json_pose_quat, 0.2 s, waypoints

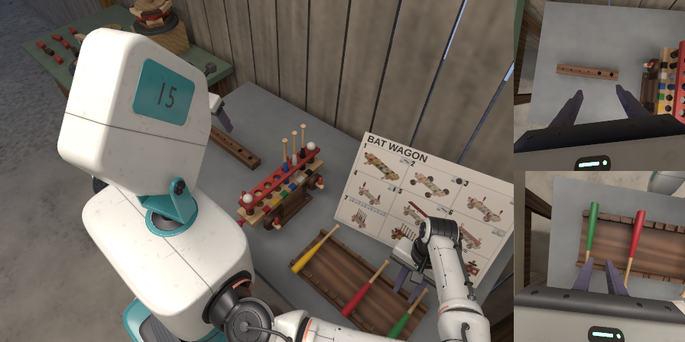R 418 -387 75, -13 -4 -99, -1 100 -4, 30. L 424 332 242, 33 8 -94, 25 -97 0, 80. Base. Camera -34 -402 987, 41 50 -76, 71 -70 -9
{"right": {"position": [0.418, -0.387, 0.075], "rotation": [0.064, 0.002, -0.998, 0.018], "gripper": 0.030}, "left": {"position": [0.424, 0.332, 0.242], "rotation": [0.021, -0.977, -0.123, -0.171], "gripper": 0.080}, "base": [0.000, 0.000, 0.000]}

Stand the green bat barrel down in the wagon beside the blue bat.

{"right": {"position": [0.417, -0.417, 0.066], "rotation": [0.117, -0.005, -0.993, 0.012]}, "left": {"position": [0.424, 0.332, 0.241]}}
